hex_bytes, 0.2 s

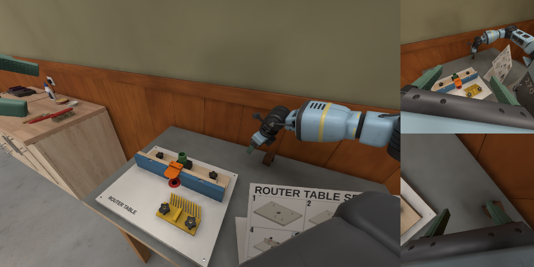R 265 458 543, -7 94 34, 80 -15 58, 84. L -262 67 219, 74 40 53, 49 21 -84, 110. Base. Camera 592, 0 57 82, 100 0 0

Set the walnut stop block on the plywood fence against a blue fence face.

6BAA108348F57867203C2800800800800800800000800800800
